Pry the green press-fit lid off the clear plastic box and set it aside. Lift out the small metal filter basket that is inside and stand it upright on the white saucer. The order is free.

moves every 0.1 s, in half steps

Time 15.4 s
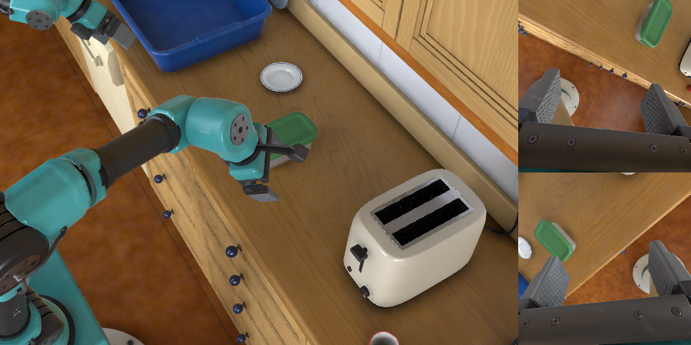C552 R499731431541589521492527404094 L416733529556582507566460436094

L500500500500500500460
R498506506508512506500 L506504499502500501460
R494516515521530515500 L514508500502498501460
R489526526533546523500 L524514500503496502462
R487530532540560530500 L529520501505496503500
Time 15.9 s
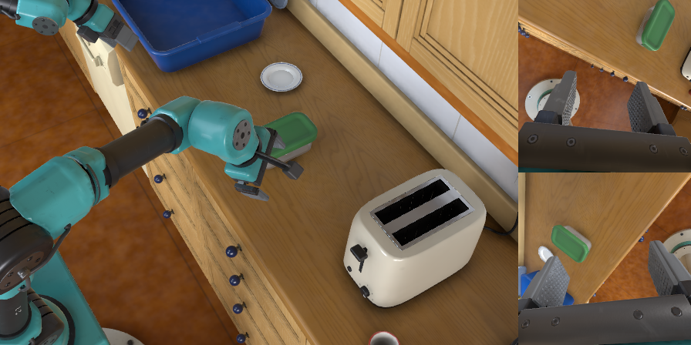C552 R498735435536589528464541416094 L420735529555583509567463436058

R487534535542566534500 L536524501506496502500
R486534537544568538500 L543528501506496499500
R485532536544566538500 L546528501503496495500
R486532537544566538500 L546528501501496491500
R486532537546566539500 L547528499499498487500
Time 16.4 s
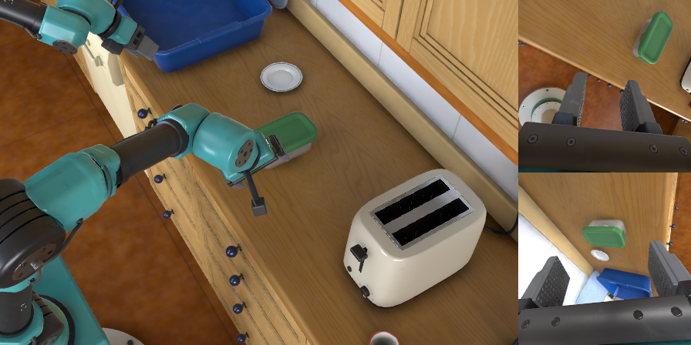C552 R494744445528585545412541477094 L432743529558580514568462438042

R487532535544566541500 L549528500496500485500
R489530534544566541500 L548528497489502480500
R489530534546564542500 L548526497486504475500
R489526529541556539500 L544522497485504477500
R493520524531544532500 L534518497485504482500
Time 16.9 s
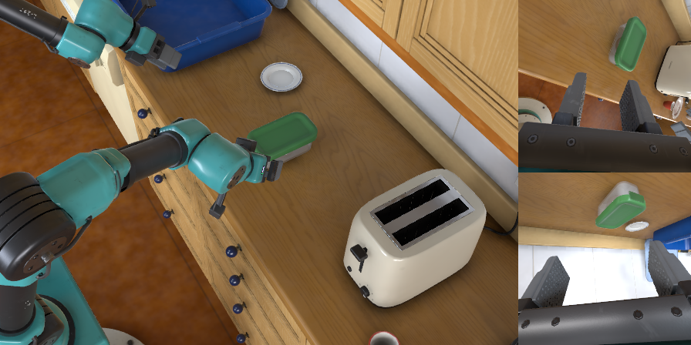C552 R491752454529573562409501542094 L445750528572570504558443441042

R493516520528536527500 L530514499486504485500
R493518520529536525500 L530514499484506484500
R493522527537546534500 L538520495477510481500
R490526532543554543500 L543524494471512479500
R491528533545558547500 L548526495467514481500
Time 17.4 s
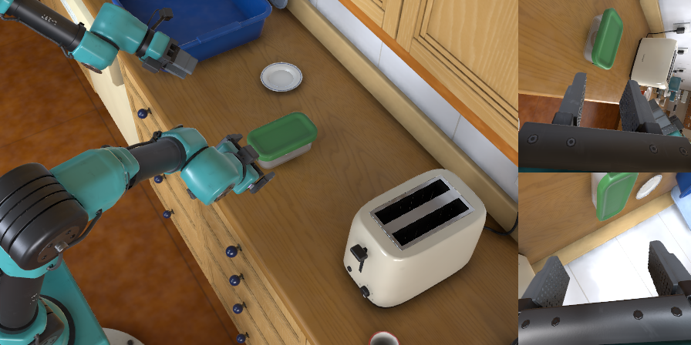C552 R489758461536560571442455568094 L455755527582556484543424452042

R490528532547556545500 L545524495467516484500
R490530532548554546500 L545526495468516487500
R490530532550554547500 L545526495468516490500
R490532532549554549500 L545526495471518492500
R490532532549552549500 L545526495472518495500
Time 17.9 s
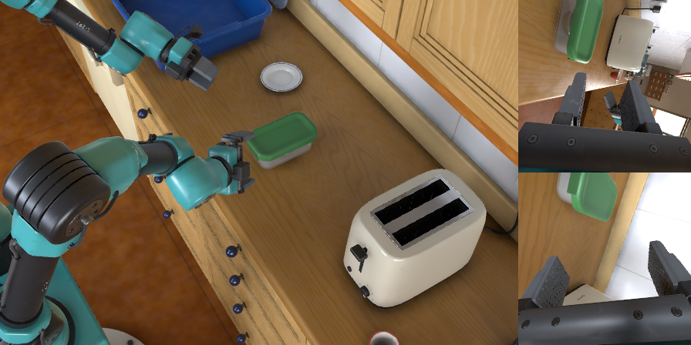C552 R487765469549547573500416554094 L467762526582540459530409469042

R491534533551552548500 L543526494474518499500
R491536533551552548500 L542528496479518502500
R489536534553552550500 L544530497482518505500
R489536534553552550500 L544528497484518506500
R489536534554550548500 L544528497488516506500
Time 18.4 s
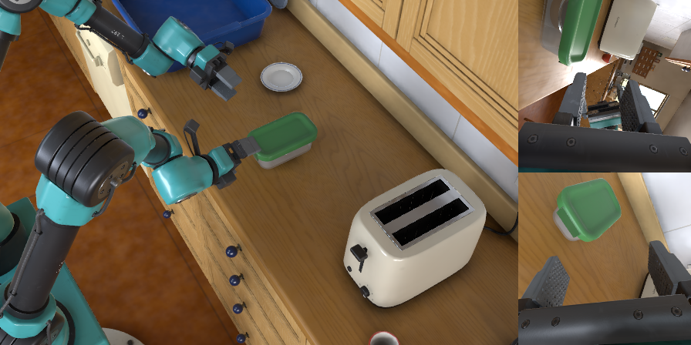C552 R484775479564539566555417495094 L479769524572532439528406483042

R489536534555550546500 L543530498491516509500
R489538534557550548500 L541530497495514511500
R489538534558548546500 L538528498498512510500
R489540534559548544500 L534524500500510510500
R490536532556546539500 L529522501501508508500
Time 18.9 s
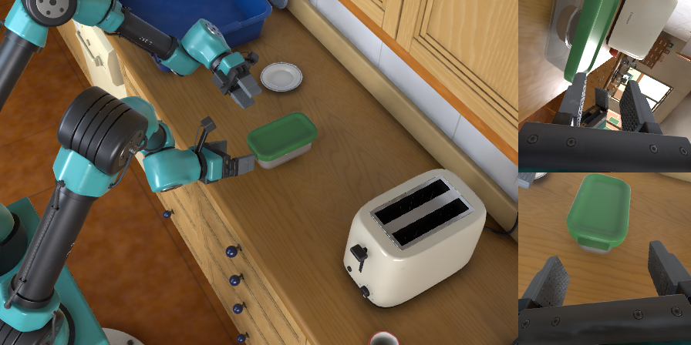C552 R481785488576537553565467431094 L490777523560536429535408483042

R492532526549540532500 L523516499503506507500
R492522519535528523500 L516510499501504506500
R495512511521516512500 L509506501
hold
L500500500
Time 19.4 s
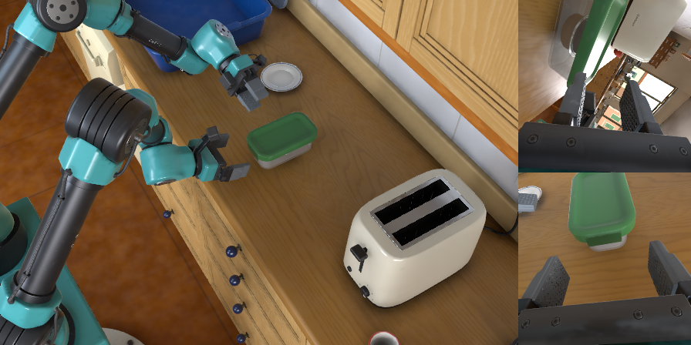C552 R480790492581537546550500413094 L494780523556539427538410481042

hold
R503502502 L500502500
R519516511 L506514499500504500500
R537530521 L512530496500508500500
R546538528 L518544495500512500500
R545536527500498500500 L518544495500512500500
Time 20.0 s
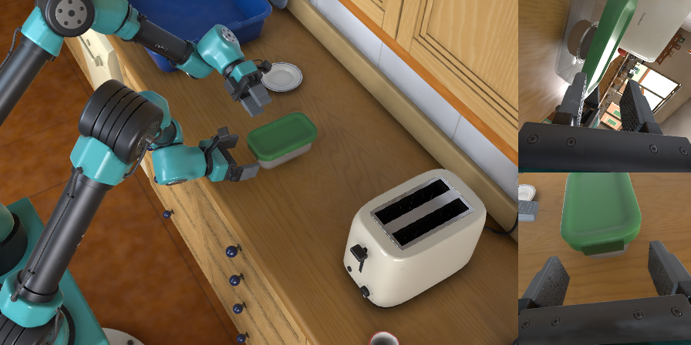C552 R486796496581537546550500413094 L496785523552539424537410479042

R543532526 L515540496500510500500
R537522521 L510528492500508500500
R533518519 L509524491500506500500
R527512517 L506518492500506500500
R516508512 L503512495
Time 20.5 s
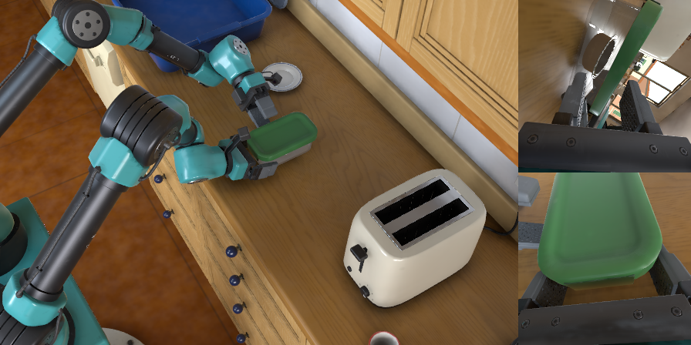C552 R496802502580537547550500414094 L499793521547539421535410476042

hold
hold
R500498500500500500460
R500498500500500500460
R500500500500500500460
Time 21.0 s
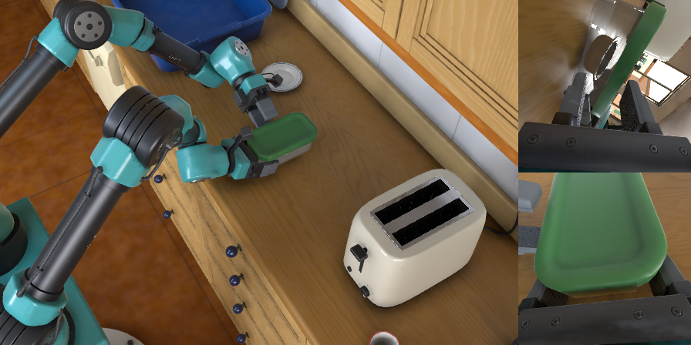C552 R497802503580537547550500414081 L499794520546539420535410476042

R500500500500500500460
R500500500500500500490
R500500500500500500490
R500500500500500500490
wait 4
L505498493506504492500
L509496487510508482500
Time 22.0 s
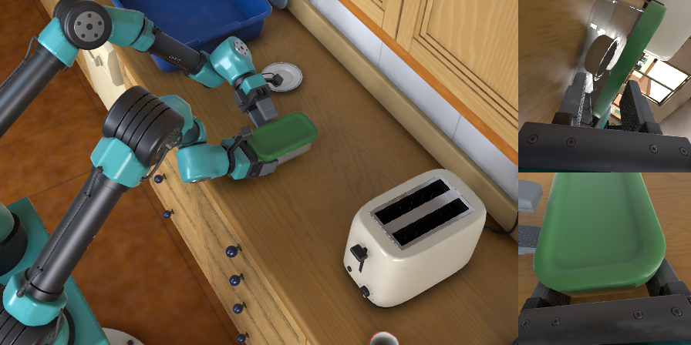C552 R497802503580537547550500414078 L499794520546539420535409475042

L512496484511510481500
L510496485510508482500
L507496490506504487500
L502498497502502497500
hold
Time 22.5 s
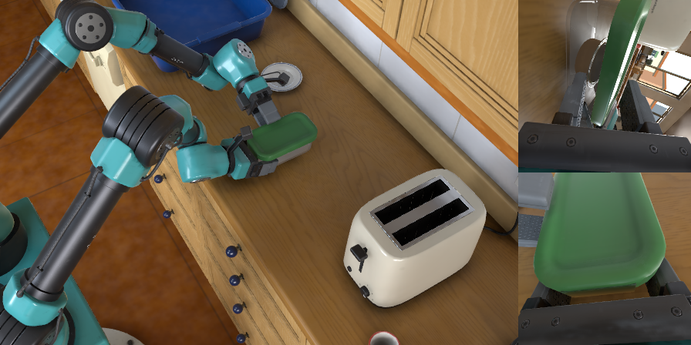C552 R497802503580537547550500414078 L502793517546539421520408466042

L500500500500500500460
L500500500500500500460
L500500500500500500463
hold
hold
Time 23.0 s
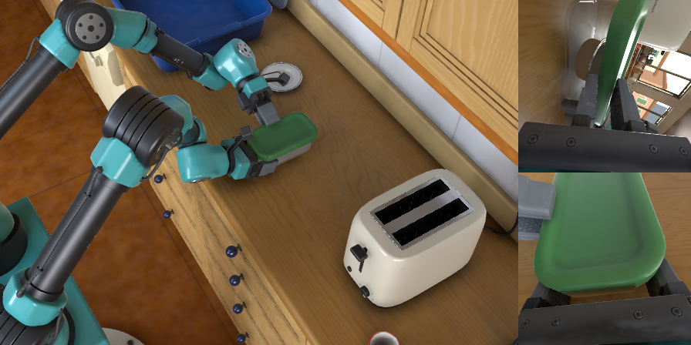C552 R497802503580537547551500414078 L502793517546539420519408466018

hold
hold
L500498500
L500494500
L500488500
L500484500
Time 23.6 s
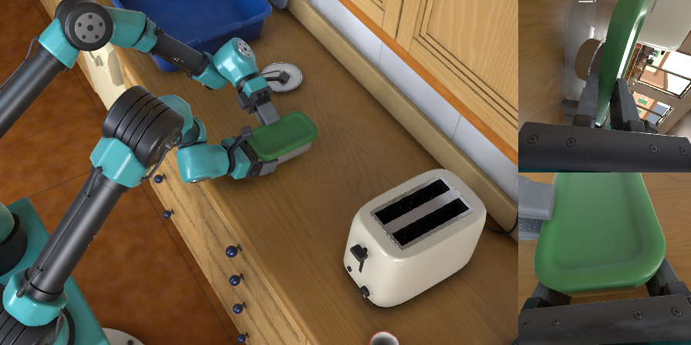C552 R497802503580537547551501414078 L502792517546540421519408465018

L500480500
L500478500
L500482500
L500478500
L500476500
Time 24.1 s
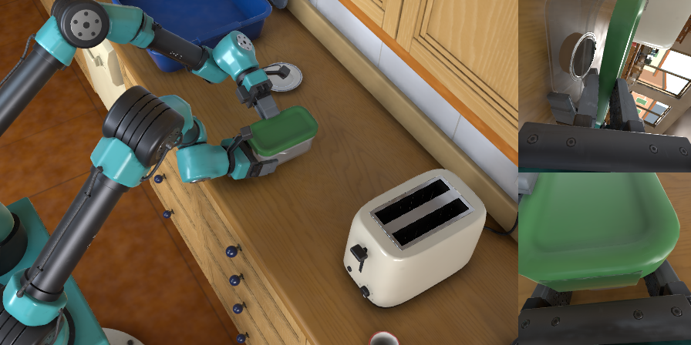C552 R497802503580537547550500414078 L502786517546539421520408466017

L500478500
L500486500
hold
hold
L482490519502486501500
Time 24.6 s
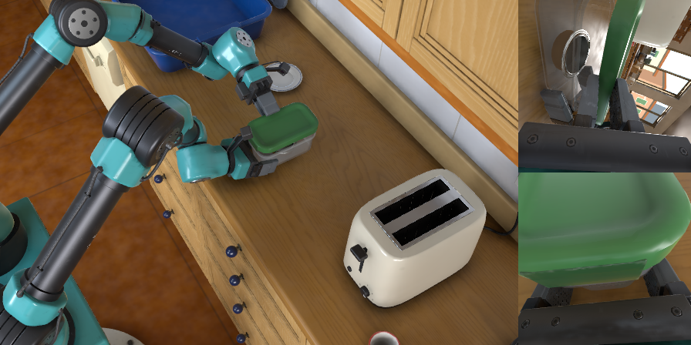C552 R497802503580537547550500414078 L502783517546539421520408466017

L462482540503470502500
L448474556505458503500
L441474559505452506500
L438480554505450506500
L440492543504450505500
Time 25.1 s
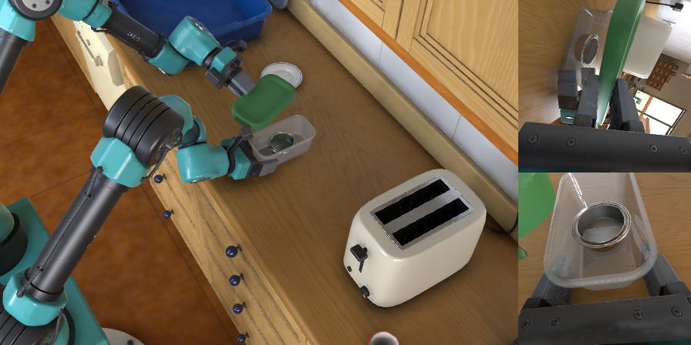C552 R497802503580537547550500414078 L486777532574544449537410475017

L446504531503452507500
L453510521503456507500
L461514514503462507500
L463516511501466506500
L467518506502468504500
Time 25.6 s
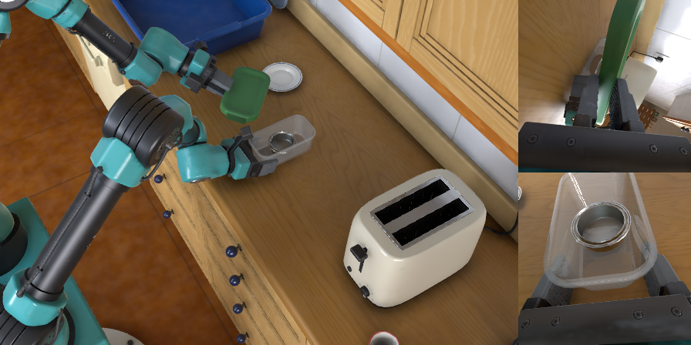C552 R497802503580537547550500414078 L473781537585549480548413490017

L469518505502468504500
L469518505501468506500
L469518505501468506500
L468518504502466504500
L467522506502466504500
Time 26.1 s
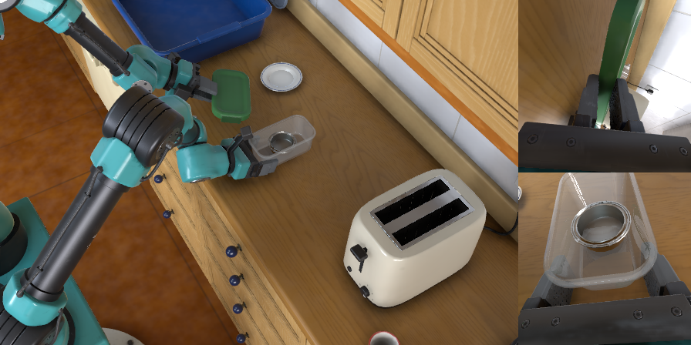C552 R497802503580537547550500414078 L465785539585552504552415504017

L465528507502466504500
L471532506502472504500
L483532503500482503500
L494532501
L500532500500498500500
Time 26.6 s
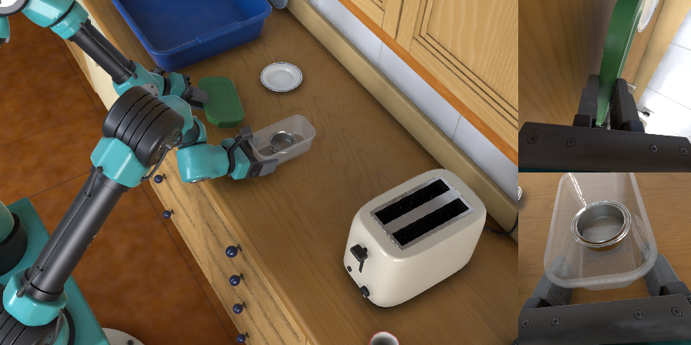C552 R497802503580537547550500414078 L458795540581555521553416514017

L500532500
L500532500
L502520501
L500508500
hold
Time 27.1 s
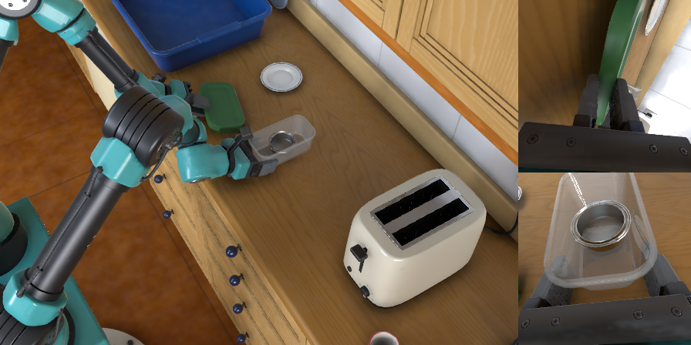C552 R497802503580537547550500414078 L458800540582553522551415513017

hold
L500500500500500500500
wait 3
R500500500500500500516 L500500500500500500511
hold
hold
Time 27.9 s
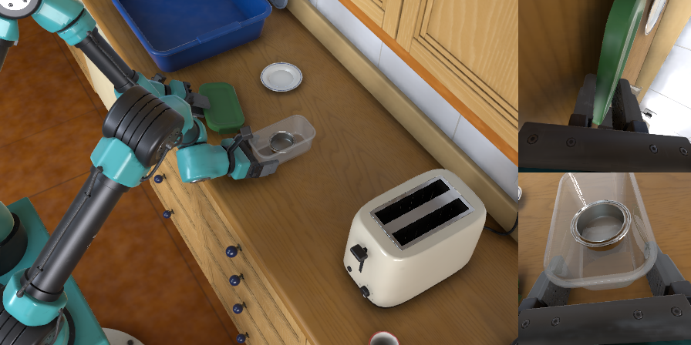C552 R497802503580537547550500414089 L458800540582553522551415513027

hold
hold
R492496494 L488496496499500502500
R476490486 L467492491498500503540
R465478480 L463470491497498500540
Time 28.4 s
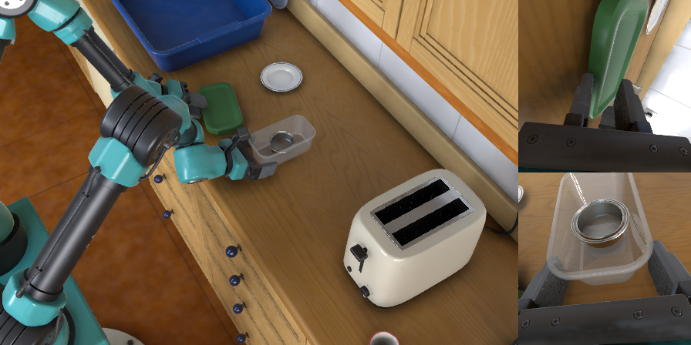C552 R495801501580537547550500414094 L455799539581554522552416514031

R463470479501496498500 L474444492494498498540
R473454483506490495500 L501422491484502498540
R488440489508482489490 L531412487472504502537
R499440494509476487500 L563432481465506512500
R506450502510472490500 L588468469457508523500
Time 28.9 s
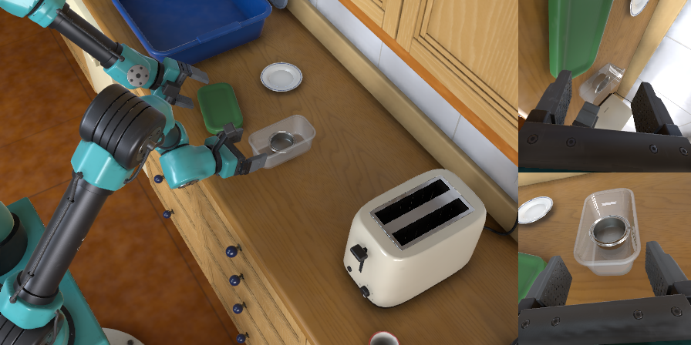C552 R489788498576529558561500421084 L458780535580559510555422529076

R514466508509468491500 L604494463453510533500
R519488511507464493500 L603506465455508537500
R522500511508462496500 L606508464458506539500
R522502511508464496500 L601510464461506538500
R522502511508466496500 L594510461464506541500
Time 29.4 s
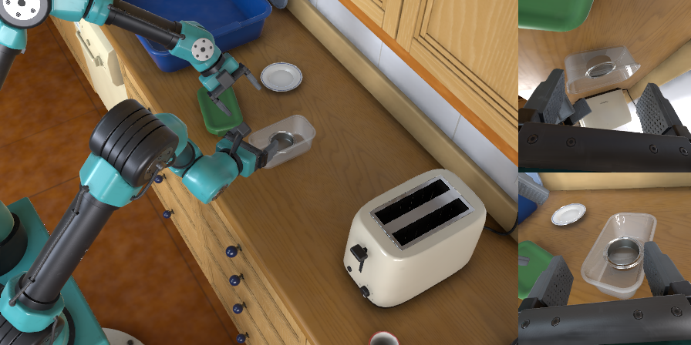C552 R494784500554520582583501444084 L486780525555580476578462550086

R520504509505468496500 L590512458467506540500
R516506509505474496500 L576512458472506536500
R514512508504484498500 L551512462479504529500
R511514505503490500500 L531510470486504520500
R506506502 L513504485494502508500
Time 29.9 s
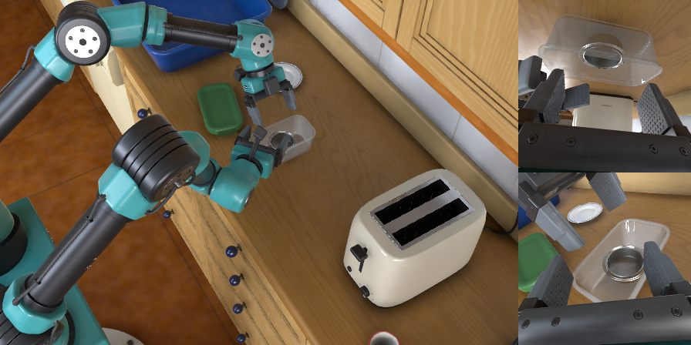C552 R498786502537516592593500463084 L504783515527585455586499550086

hold
hold
hold
R500506500 L504516488
R500510500 L509534477
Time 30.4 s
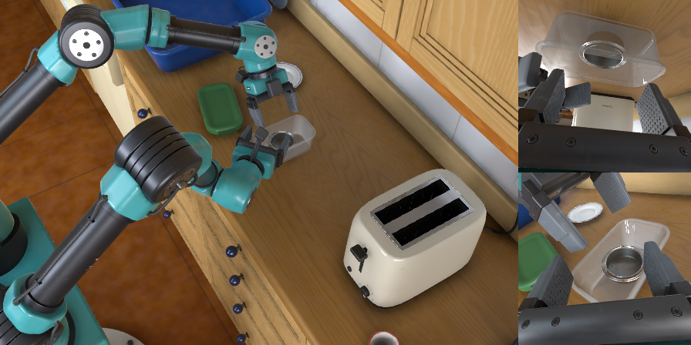C552 R498787502537516592593500463084 L504785513527585454586500550086

R502514501 L512540472
R503518502 L512536476
R503524502 L511534481
R502532501 L510534482
R501538498 L512532484
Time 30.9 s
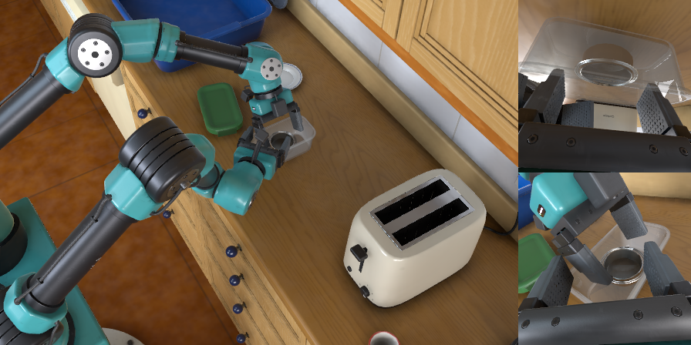C552 R499787503537512592593499463084 L507795507527585454586500550086

R501544498 L510528485
L506518492
hold
L502500501
L502502501500500500460
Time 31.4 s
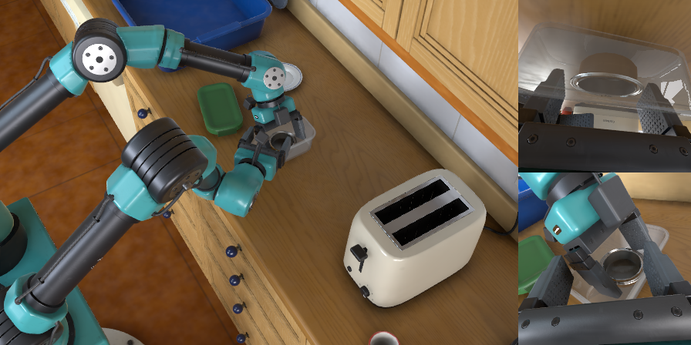C552 R500787503537510592593499463084 L509799505527585454586500550085

L500502500500500500460
L500500500500500500460
L500500500499500502460
L500500500499500502490
L500500500500500500490
L500500500500500500490
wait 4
L500496500
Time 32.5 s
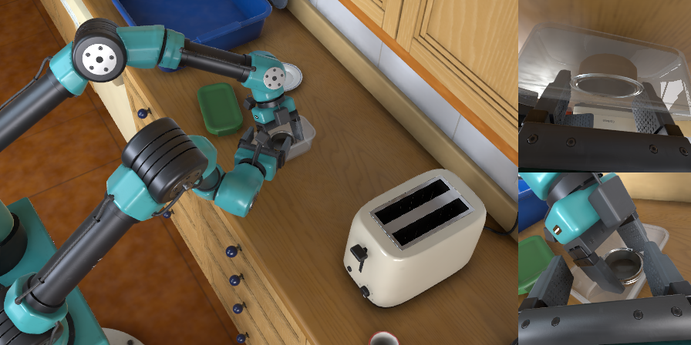C552 R500787503537510592593499463084 L509799505527585454586500550073

L500492500
L500488500
L500482500
hold
hold
hold
L500480500
hold
L500478500
hold
hold
hold
hold
L500478500
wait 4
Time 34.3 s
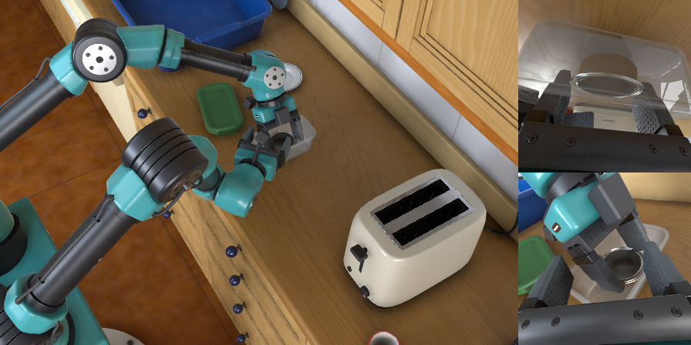C552 R500787503537510592593499463084 L509798505526585454587500550073

hold
hold
L502478501
hold
hold
hold
hold
hold
hold
hold
hold
hold
hold
L502478501
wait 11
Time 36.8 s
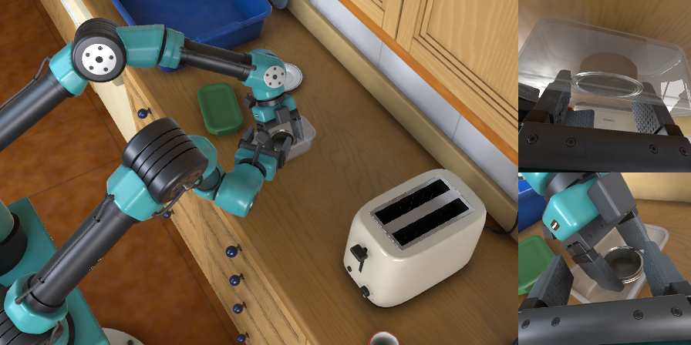C552 R500787503537510592593499463084 L509797505526585454587500550073

L502478501
hold
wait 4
L502478501
hold
hold
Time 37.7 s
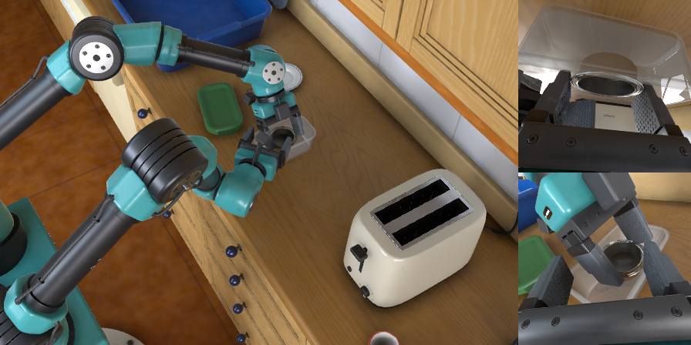C552 R500787503537510592593499463084 L509794505527585454586500550073

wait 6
L502502501
hold
hold
R496520499 L502496501
R493498495487500508510 L502486501
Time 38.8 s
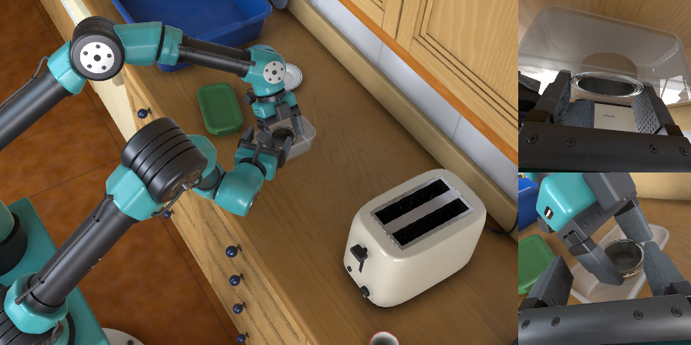C552 R499787503537512592593499463084 L509794505527585454586500550073

R486486478 L500464500
R485480462 L501446506500498500500
R482480453 L502442528500486500500
R480482452496500502500 L502454556500472500500
R474484447487500505500 L504472578500458500500
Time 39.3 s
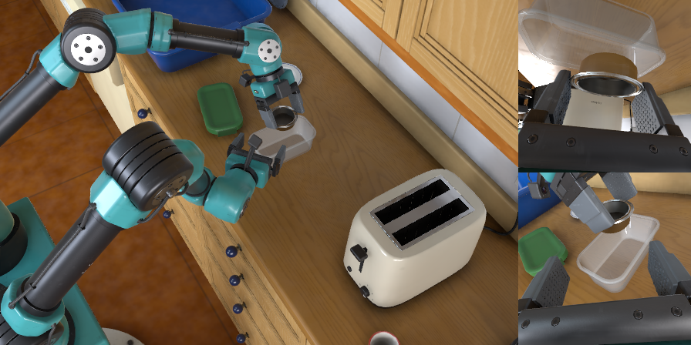C552 R494783492537518591593500463094 L509781513533585459578500562073

R468488448473500510500 L505490589500452500500
R465492456465500515500 L506500592500450500500
R465496466461500517500 L503502593501450498500
R467498470458498517500 L503500593501450498500
R469498471460498516500 L505498594500450500500
